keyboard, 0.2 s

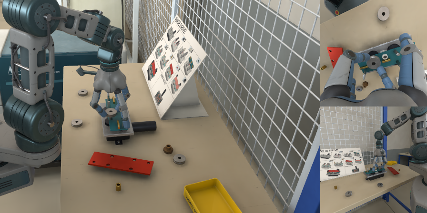R -128 669 993, 0 100 0, 80 0 60, 34, tips 0 -27 157, 98 0 156, 0 26 156, -98 0 156. Base. Camera 773, 3 54 84, 100 -6 0

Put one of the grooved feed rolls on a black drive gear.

> x15
